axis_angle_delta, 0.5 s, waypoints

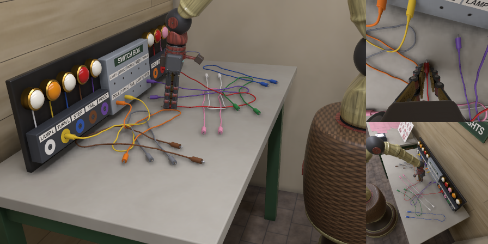R 656 -8 822, 14 4 -99, 27 -96 0, 13. Base. Camera 127 1161 1331, 35 -84 -42, -93 -37 -4

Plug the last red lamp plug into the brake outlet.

position: 5.7 4.3 10.9; rotation: -0.03 0.00 -1.00 11.1; gripper: 0.7
base: 0.0 0.0 0.0
